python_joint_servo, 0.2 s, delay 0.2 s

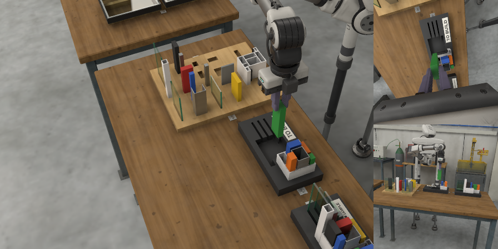R joints 34 113 -77 100 116 -98 -12, 676 171 232, 0 -1 -100, -99 13 0, 16. Torso joints 622. Base. Camera 1192 811 1071, -25 -62 -74, -89 45 -8
arm.servo_j([0.588, 1.980, -1.348, 1.753, 2.017, -1.708, -0.205])
arm.gripper.move(0.016)
torso.move(0.622)
base.move(0.000, 0.000, 0.000)

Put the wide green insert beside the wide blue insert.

arm.servo_j([0.488, 1.928, -1.444, 1.774, 1.946, -1.621, -0.128])
arm.gripper.move(0.000)
